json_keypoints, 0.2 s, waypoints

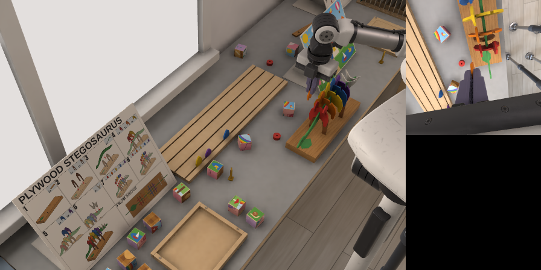R 564 -87 225, 1 1 -100, -96 -27 -1, 3. Base. Camera -103 800 1232, 53 -38 -75, -59 -81 -1
{"arm": {"points": [562.8, -87.7, 344.8, 574.5, -84.0, 224.9, 552.6, -90.2, 224.7]}, "base": [0.0, 0.0, 0.000]}

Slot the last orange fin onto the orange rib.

{"arm": {"points": [536.1, -131.8, 345.8, 545.7, -128.7, 225.8, 526.4, -134.1, 225.8]}, "base": [0.1, 0.0, 0.000]}
